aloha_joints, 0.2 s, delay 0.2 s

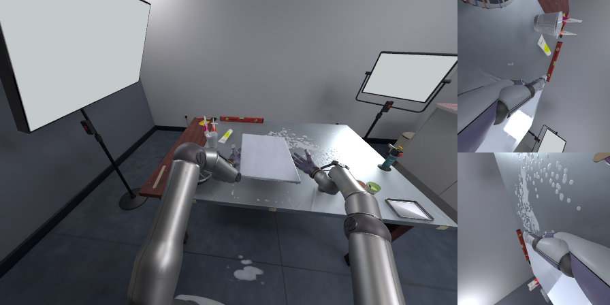R joints -2 76 30 80 36 44, 835 -14 963, 42 78 46, 66 8 -75, 38, tips 76 96 95, 32 145 119, 6 156 126, -21 148 119. L joints 3 51 97 -11 -53 137, 763 252 964, 79 -40 47, -60 -30 74, 38, tips 76 -97 95, 32 -146 118, 5 -156 125, -21 -147 120. Camera 50 36 1459, 73 33 -59, 41 -91 0
[0.051, 0.897, 1.698, -0.199, -0.917, 2.392, 0.36, 0.076, -0.097, 0.095, 0.032, -0.146, 0.118, 0.005, -0.156, 0.125, -0.021, -0.147, 0.120, -0.037, 1.324, 0.516, 1.402, 0.623, 0.769, 0.36, 0.076, 0.096, 0.095, 0.032, 0.145, 0.119, 0.006, 0.156, 0.126, -0.021, 0.148, 0.119]

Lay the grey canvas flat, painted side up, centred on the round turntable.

[0.076, 0.783, 1.782, -0.236, -0.918, 2.417, 0.35, 0.076, -0.097, 0.095, 0.032, -0.146, 0.118, 0.005, -0.154, 0.127, -0.020, -0.147, 0.119, -0.083, 1.246, 0.607, 1.449, 0.617, 0.740, 0.33, 0.075, 0.096, 0.095, 0.032, 0.145, 0.119, 0.005, 0.151, 0.129, -0.021, 0.147, 0.120]
